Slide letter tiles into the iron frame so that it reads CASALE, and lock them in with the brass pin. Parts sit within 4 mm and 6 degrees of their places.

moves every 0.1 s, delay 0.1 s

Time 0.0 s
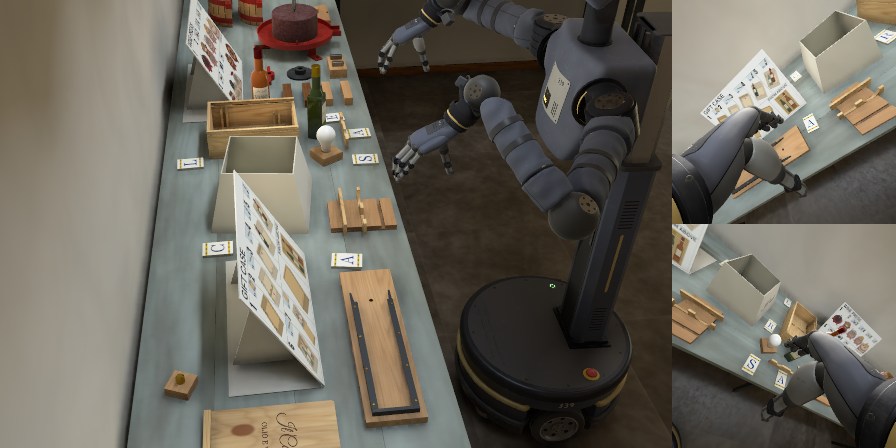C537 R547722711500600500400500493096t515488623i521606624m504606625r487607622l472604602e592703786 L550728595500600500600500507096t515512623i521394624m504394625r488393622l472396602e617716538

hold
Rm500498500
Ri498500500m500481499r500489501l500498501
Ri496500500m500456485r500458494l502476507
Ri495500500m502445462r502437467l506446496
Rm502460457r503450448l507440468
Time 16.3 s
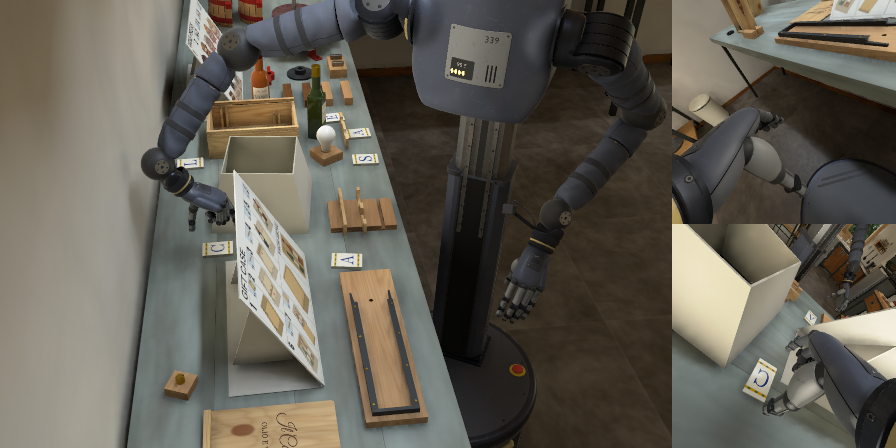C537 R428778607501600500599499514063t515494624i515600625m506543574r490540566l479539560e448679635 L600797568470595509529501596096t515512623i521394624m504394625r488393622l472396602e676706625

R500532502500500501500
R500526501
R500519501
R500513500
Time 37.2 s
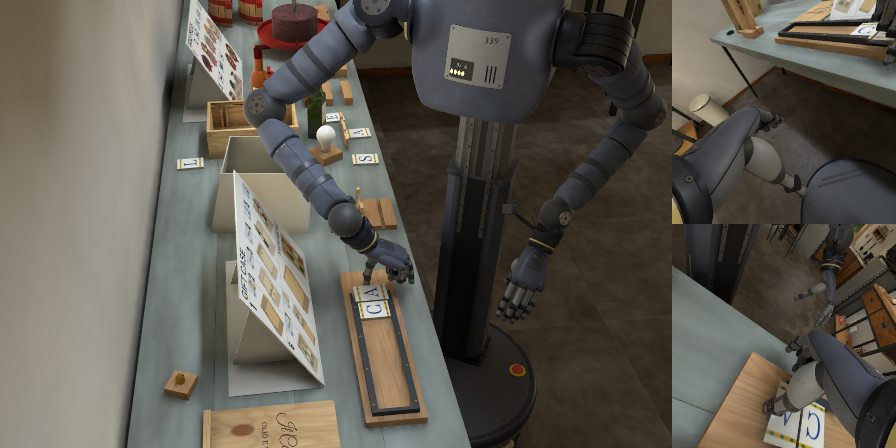C537 R533787566500600500599500510060t516496624i514598625m506544574r490540566l478539559e464701612 L600797568470595509529501596096t515512623i521394624m504394625r488393622l472396602e676706625

R503500477t498500500
R502500481t497500501
R501500488
R500500495
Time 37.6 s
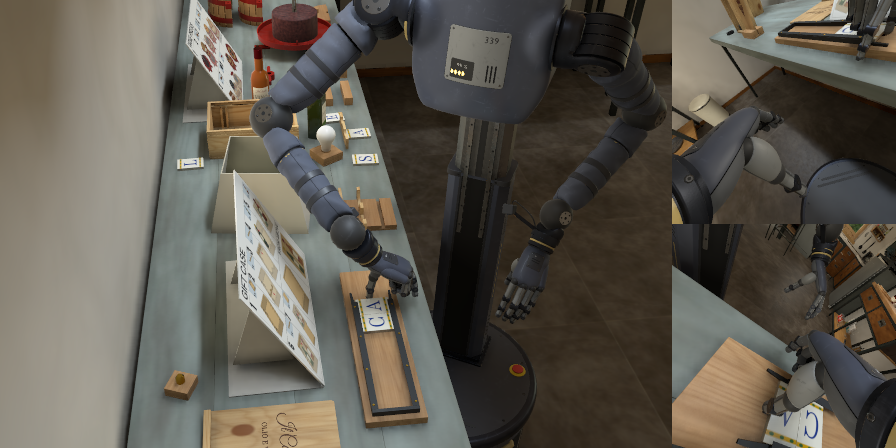C537 R534787557500600500599500510061t515495625i514598625m506544574r490540566l478539559e467703606 L600797568470595509529501596096t515512623i521394624m504394625r488393622l472396602e676706625

Rt498502500
hold
hold
hold
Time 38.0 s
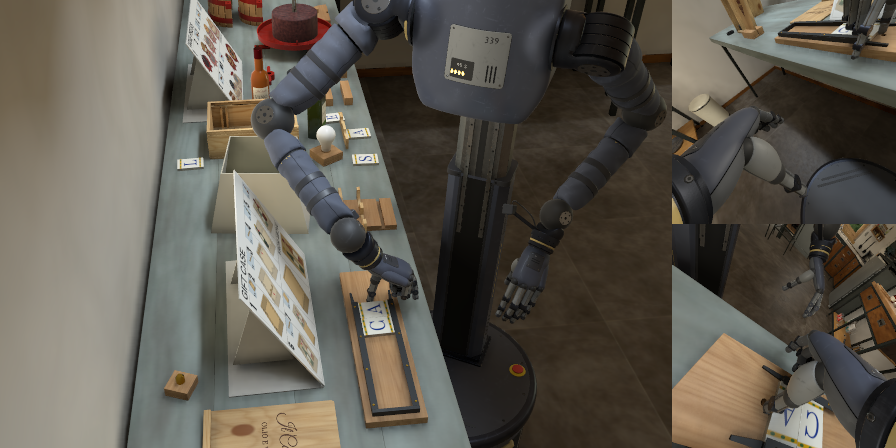C537 R533787557500600500599500510060t515496625i514598625m506544574r490540566l478539559e467702606 L600797568470595509529501596096t515512623i521394624m504394625r488393622l472396602e676706625

R500488500t499501499
R498477501t499499499i501502500
R489474505500499500500t500497499
R479477511500497500500t501497500i500501500
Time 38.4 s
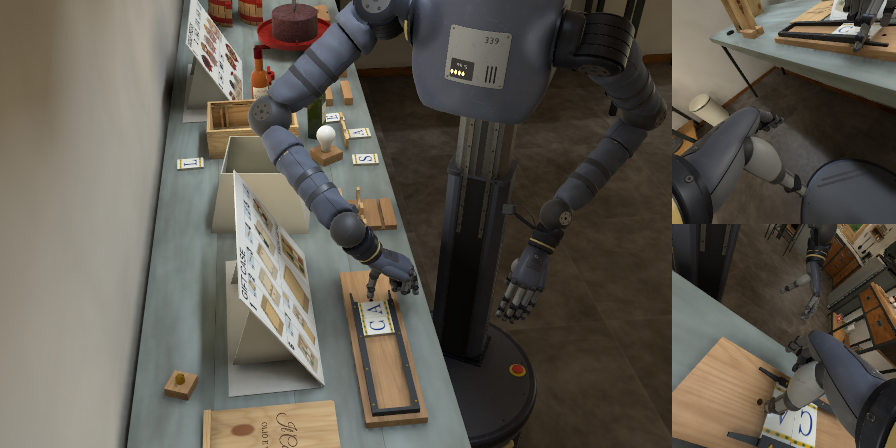C537 R533780557500600500599500511061t514496624i515599625m506544574r490540566l478539559e463699608 L600797568470595509529501596096t515512623i521394624m504394625r488393622l472396602e676706625

R469479516500496500500
R462481519500495500500
R463485518500495499500
R469488515501495499500
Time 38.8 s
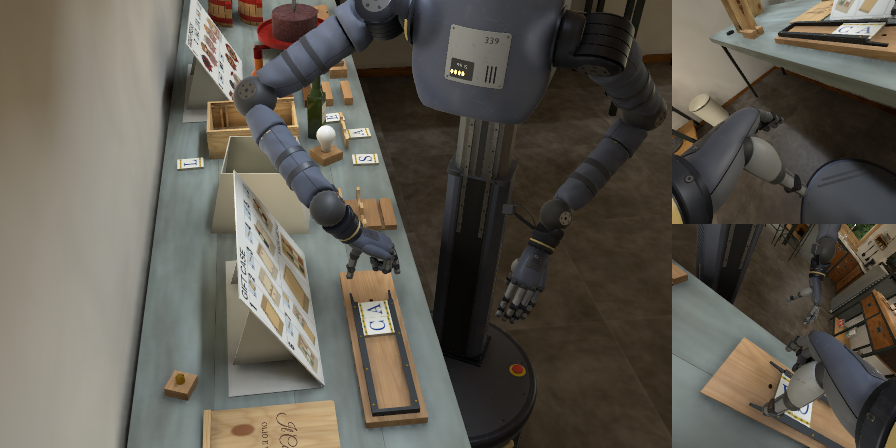C537 R518771565500600499599500517063t515494624i515600625m506544574r490540566l478539559e454690618 L600797568470595509529501596096t515512623i521394624m504394625r488393622l472396602e676706625

R477490511501496500500
R484493508
R491497504
hold
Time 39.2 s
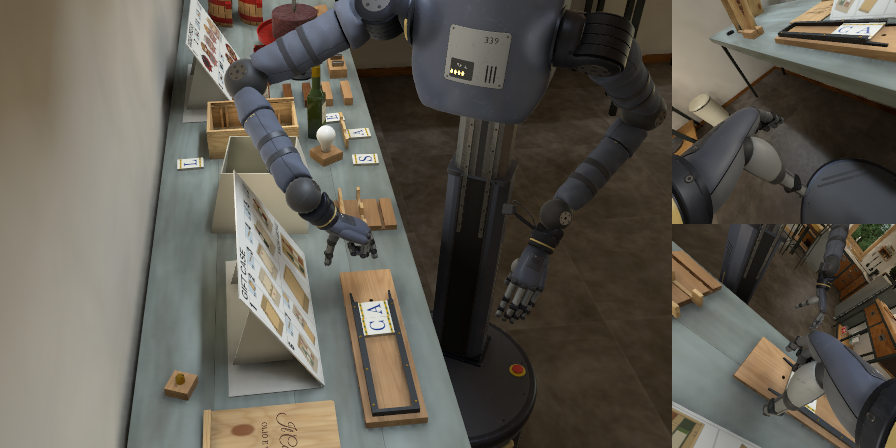C537 R509768569501600500598499521063t515494624i515600625m506544574r490540566l478539559e452686623 L600797568470595509530501596096t515512623i521394624m504394625r488393622l472396602e676706625

R500500500
R501500500500499500500
hold
hold
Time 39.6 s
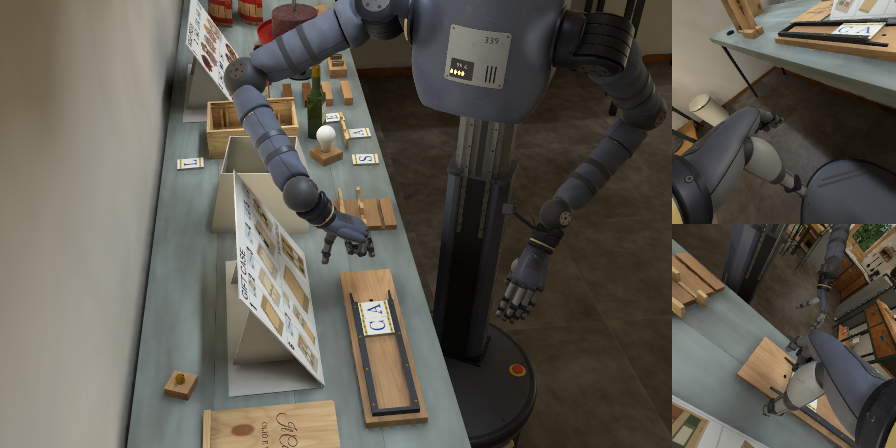C537 R509768569501600500598499522063t515494624i515600625m506544574r490540566l478539559e452686622 L600797568470595509529501596096t515512623i521394624m504394625r488393622l472396602e676706625

hold
B493500499
B480500497
B467500495
B456500493
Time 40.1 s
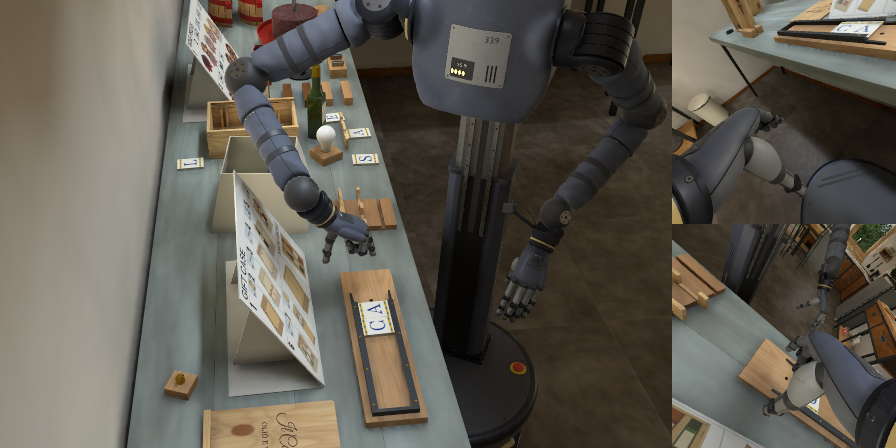C537 R511768576501600501598499521063t515494624i515600625m506544574r490540566l478539559e455686631 L602798574470595510530500595096t515512623i521394624m504394625r488393622l472396602e679707632

B447500492
B441501491
B439501490
B441501492
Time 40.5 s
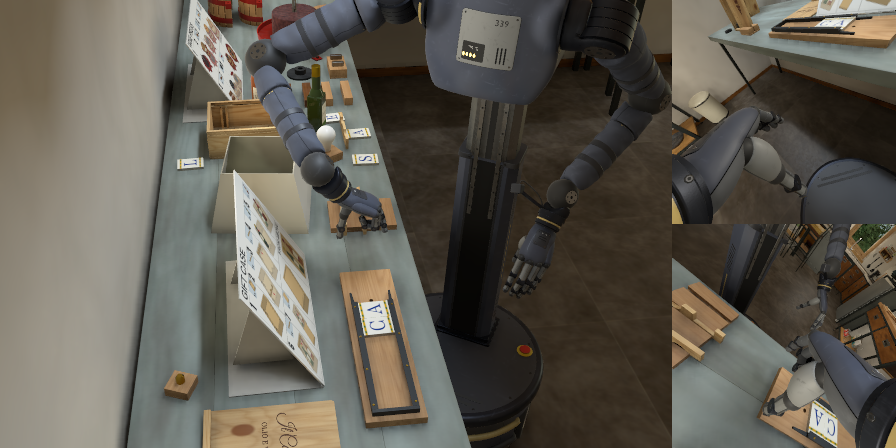C537 R520768602501600500598499518063t515494624i515600625m506544574r490540566l478539559e465686657 L612797598470595510533501594096t515512623i521394624m504394625r488393622l472396602e689706652

B446500494
B454500495
B464500495
B476500495
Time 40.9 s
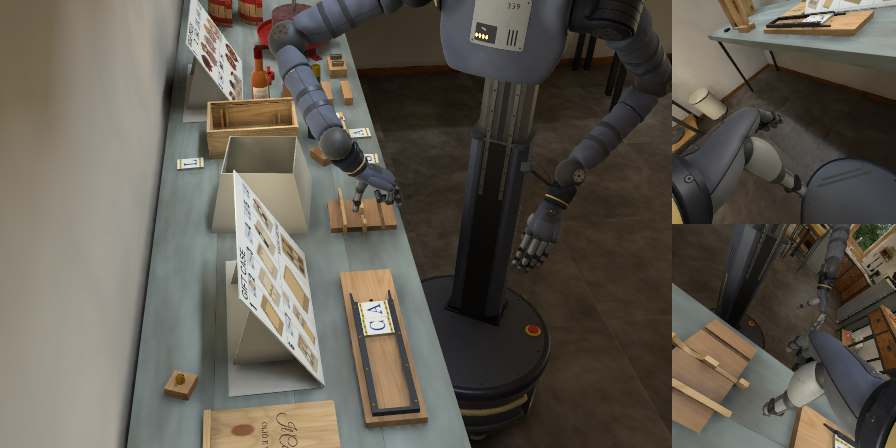C537 R528767621501600500599499517063t515494624i515600625m506544574r490540566l478539559e474686678 L619797615470595510534501594096t515512623i521394624m504394625r488393622l472396602e698706669

B489500498
B493500496
B484500491
B469501483
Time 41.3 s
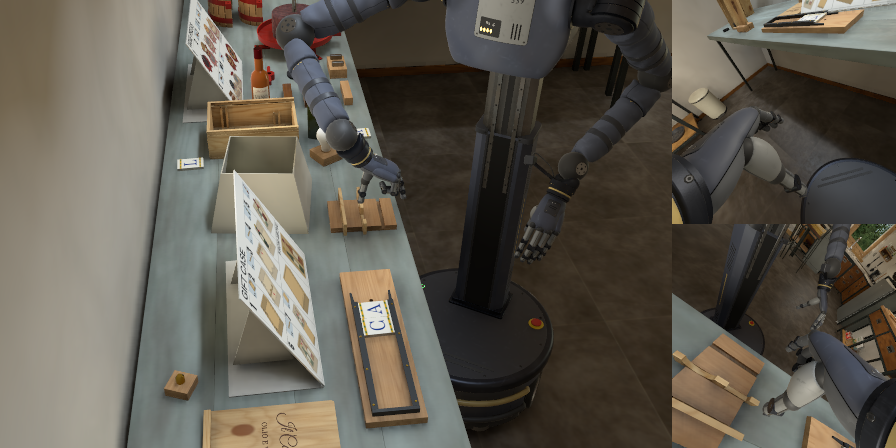C537 R530768628501600501599499515063t515494624i515600625m506544574r490540566l478539559e477686686 L621798620471595511536500593096t515512623i521394624m504394625r488393622l472396602e701707673

B457501476
R503497508 B448501472
B442502469
B440502466
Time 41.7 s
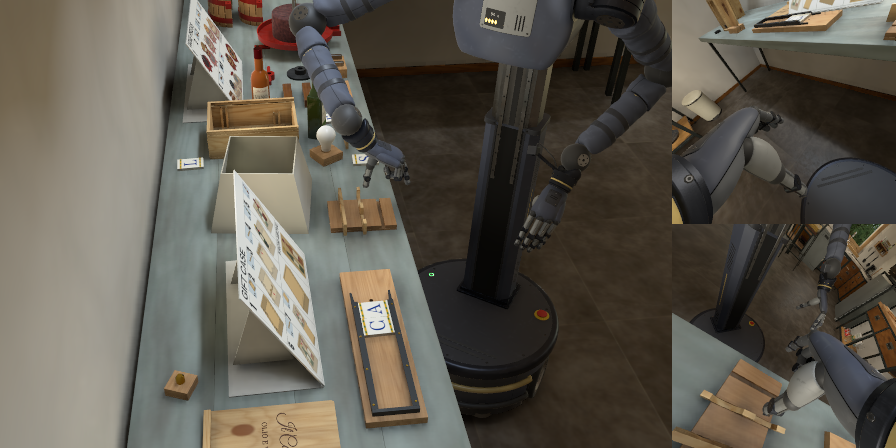C537 R536767651501600500600499508063t515494624i515600625m506544574r490540566l478539559e489686716 L626797637471595513543501590096t515512623i521394624m504394625r488393622l472396602e711706684

B441502469
B446501472
L500500500 B454501475
B464501480
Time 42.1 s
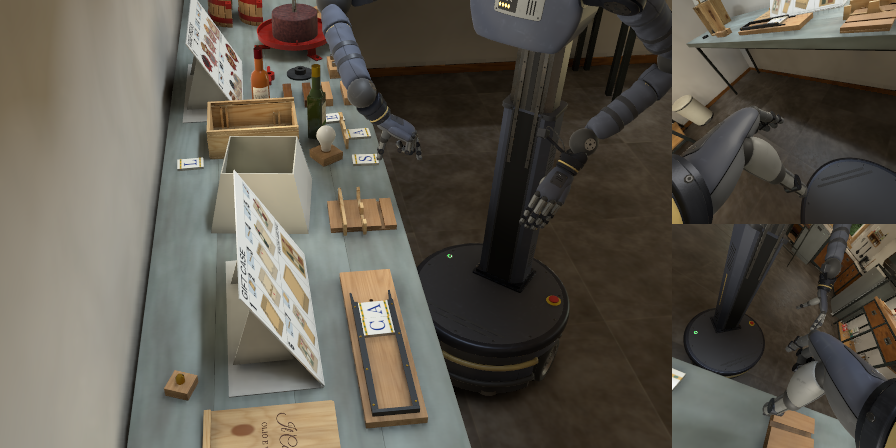C537 R548767683501600499600499498063t515494624i515600625m506544574r490540566l478539559e505686748 L636797659473595516552501586096t515512623i521394624m504394625r488393622l472396602e723706696

B476501487
B490500495
hold
hold
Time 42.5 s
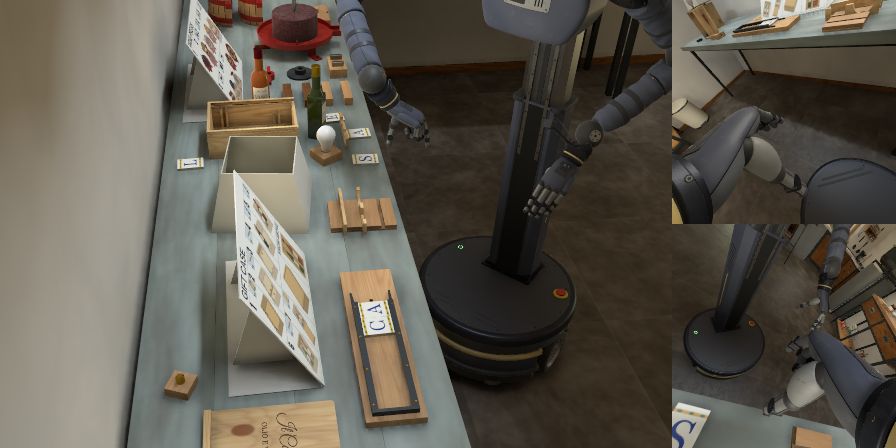C537 R551767690501600499600499495063t515494624i515600625m506544574r490540566l478539559e509686756 L638797664473595516554501584096t515512623i521394624m504394625r488393622l472396602e726707699

hold
hold
hold
hold
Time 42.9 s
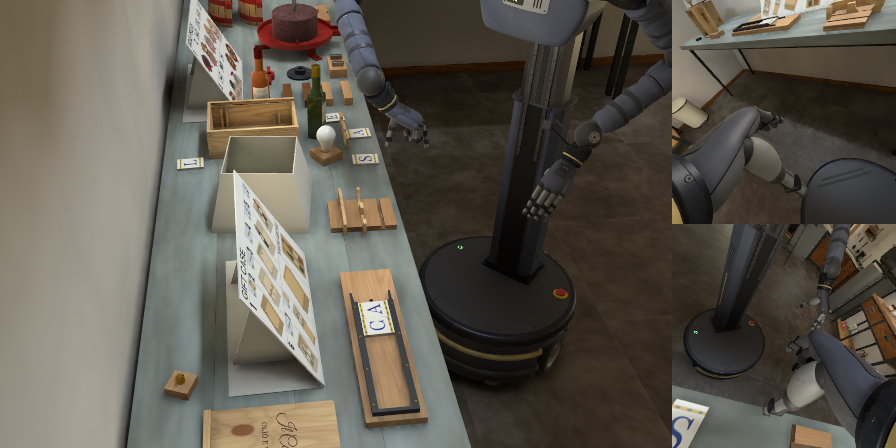C537 R550768689501600500600499495063t515494624i515600625m506544574r490540566l478539559e509686756 L638797664473595516554501584096t515512623i521394624m504394625r488393622l472396602e726707699

hold
R491503506500499500500
R481505515500498501500
R472507522500497501500
